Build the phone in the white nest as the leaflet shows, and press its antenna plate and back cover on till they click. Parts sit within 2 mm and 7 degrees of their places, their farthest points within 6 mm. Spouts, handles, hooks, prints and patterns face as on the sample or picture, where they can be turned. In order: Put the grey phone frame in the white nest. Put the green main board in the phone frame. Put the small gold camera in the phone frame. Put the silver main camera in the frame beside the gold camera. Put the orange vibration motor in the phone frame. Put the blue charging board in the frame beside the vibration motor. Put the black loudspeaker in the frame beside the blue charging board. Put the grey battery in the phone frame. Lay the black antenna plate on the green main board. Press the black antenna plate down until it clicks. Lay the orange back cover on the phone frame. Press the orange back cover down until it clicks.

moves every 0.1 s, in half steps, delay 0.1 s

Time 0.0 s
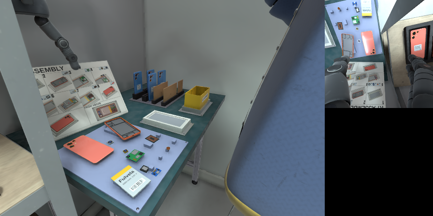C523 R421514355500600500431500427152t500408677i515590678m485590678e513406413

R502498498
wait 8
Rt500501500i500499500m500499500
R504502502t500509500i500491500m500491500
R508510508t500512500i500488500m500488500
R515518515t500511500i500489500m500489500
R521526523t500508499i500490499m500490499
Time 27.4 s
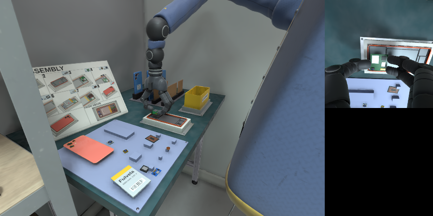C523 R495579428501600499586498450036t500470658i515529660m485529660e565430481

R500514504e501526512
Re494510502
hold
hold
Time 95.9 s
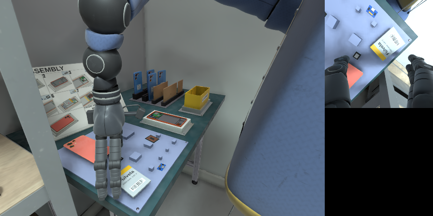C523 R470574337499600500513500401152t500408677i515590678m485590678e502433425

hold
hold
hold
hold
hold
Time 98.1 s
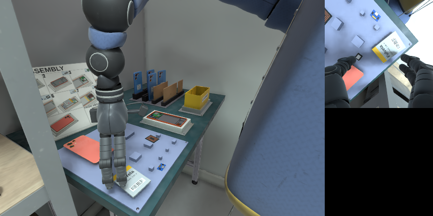C523 R471574338499600501517501401119t500426677i515567678m485568678e503431424

R516498503500488500500t500508500i500488500m500489500
R518498503500486500500t500508500i500488500m500488500
R520498503500486500500t500509500i500488497m500488500
R522498503500484500500t500509500i500488493m500488497
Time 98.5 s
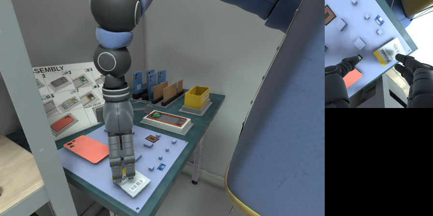C523 R475574339499600500527500404095t500435677i515552678m485555678e504430425

R522498505500484500500t500509500i500487487m500488491
R522498505500484498500t500510500i500487485m500488486e509494510
R524498505500484498500t500509500i500489489m500488485e511490511
R526498505500482500500t500511493i500497495m500490490
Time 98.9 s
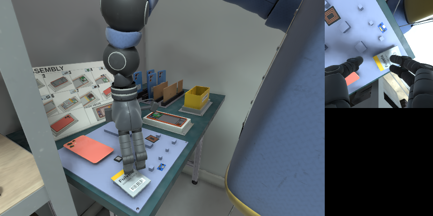C523 R479573340500600500538500407067t500447677i515534663m485538667e506429427

R526500507500482500500t500512488i500498499m500497496
R524500507500482498500t500512484i500498500m500498499
R524498505500482498500t500512489i500499500
R524498505500482500500t500504500i500498499m500497499
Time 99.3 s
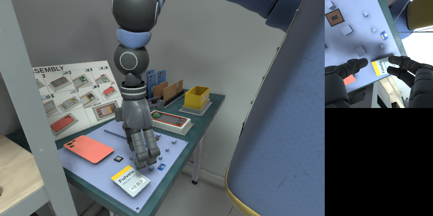C523 R485574342500600500550500413046t500462663i515531660m485532660e508427429

R526498505500482500500t500496504i500499500m500499500
R526498505500482500500t500499498m500499500
R524498505500482498500t500503494
R524498507500482498500t500505495
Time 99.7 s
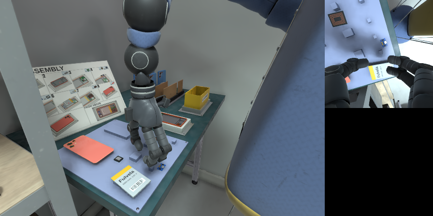C523 R490573344500600500561500421044t500464662i515530660m485530660e509426431

R524498507500482500500e511494511
R524500505500482500500t500502500e509494510
R524500505500482500500e509496510
R524502505500482498500e509500512
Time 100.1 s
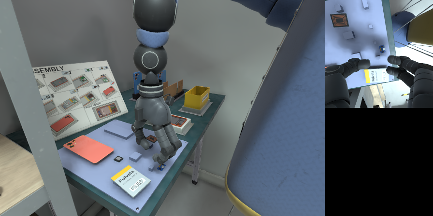C523 R495574346501600499571499429039t500468659i515530660m485530660e511425432

R524504505500482498500e507504512
R520508503500484498500e503508512
R514512501500484500500e496512508
R510516501500484500500e496512506
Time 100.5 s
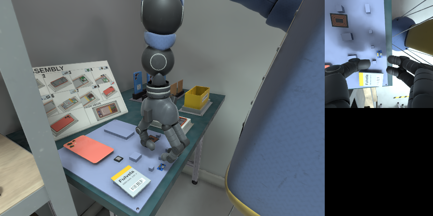C523 R500575347502600499579498439039t500468659i515530660m485530660e512425434

R506516500500486500500e494514504
R504514498500486500500e494512504
R502512498500488500500e494512502
R502512498500488500500e496512502
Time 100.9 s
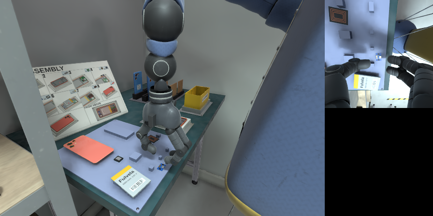C523 R501579347502600499586498449039t500468659i515530660m485530660e510428434

R502512498500490500500e496512502
R500508496500492500500
R500506496
R500504498
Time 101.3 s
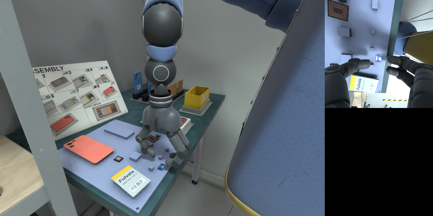C523 R501581347502600499589498454039t500468659i515530660m485530660e509429433

R500504498
R500504498
hold
R500502496
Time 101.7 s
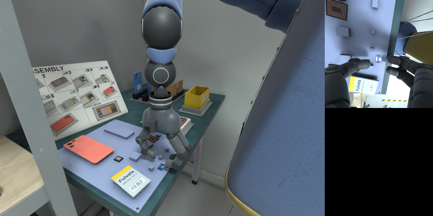C523 R501582348502600499589498454039t500468659i515530660m485530660e509430433

hold
hold
R500498498
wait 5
R500504498t500508500i500495500m500495500
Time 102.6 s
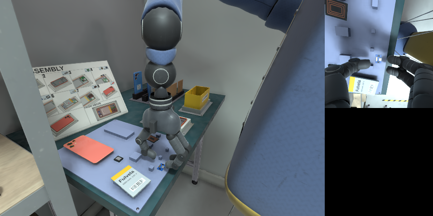C523 R501583347502600499589498454039t500468659i515530660m485530660e508431433

R500510498t500510500
R500514498t500504500i500495500m500495500
R500514498t500502500i500495500m500495500
R500516498500502500500i500495500m500495500
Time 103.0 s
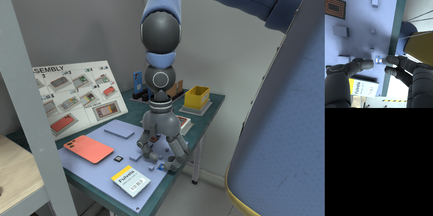C523 R501585348502600499589498454027t500476659i515525660m485525660e507432433

R500516496t500502500
R500512496t500500499i500499500m500499500
R500508498t500501498i500498499m500498499
R500508498t500502500i500499500m500499500
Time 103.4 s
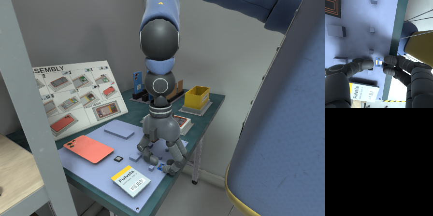C523 R501588347502600499588498453022t500476659i515521660m485521660e506436433

R500506498t500501500
Rt500502499i500498499m500498499
R502502496m500497499
Rt500502500i500498499
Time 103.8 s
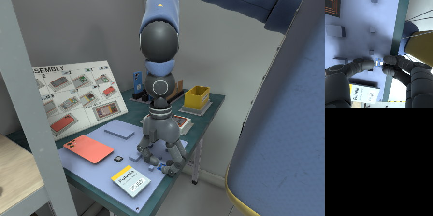C523 R501589347502600499588498453018t500479657i515519659m485519659e505437433

hold
Ri500498500
Rt500501500i500498500m500499500
Rt500501500i500498500m500498500
Rt500502500i500498500
hold
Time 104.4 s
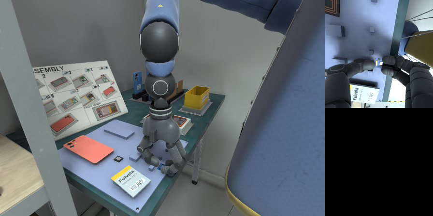C523 R501589347501600499588498453014t500480657i515516659m485517659e505437433

Rt500502500i500498500m500498500
hold
Rt500502500i500498500
R500490498
R502476500i500497500e514476503
R504452506t500503499i500497499m500498499
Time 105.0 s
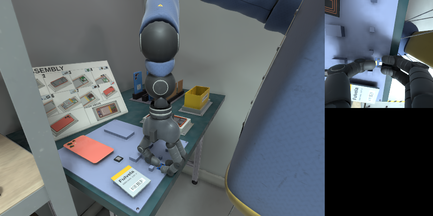C523 R501589347502600499588498453012t500481657i515516659m485516659e506436433

R509436520m500497499
R521450553500502500500
R531476584e577478582
R538492602t500504499i500497499e585490590
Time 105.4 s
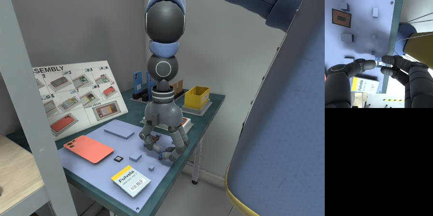C523 R503578353501600499588498452011t500481658i515515660m485515659e515427439

R538496606e591494589
R540498604
R538498602502502500500
R537498600e602500577
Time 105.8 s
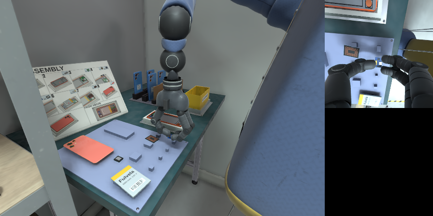C523 R511578375501600498588498452011t500482659i515515660m485515660e534425459

R538498602e608498570
R538496602e616504568
R537500598e613510562
R530508578
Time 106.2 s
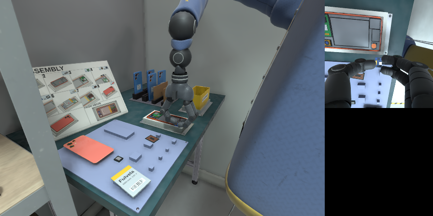C523 R519578397501600498587498451011t500482659i515515660m485515660e557426475

R519516555e560540543
R507520526e530552536
R500516508e511550525
R500508498e503528512
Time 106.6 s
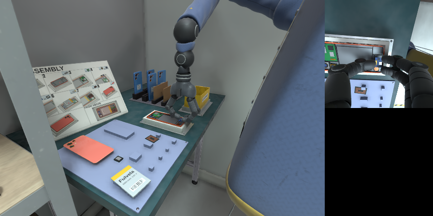C523 R524581411502600498587498451011t500482659i515515660m485515660e571432484

Re502512506
hold
hold
hold
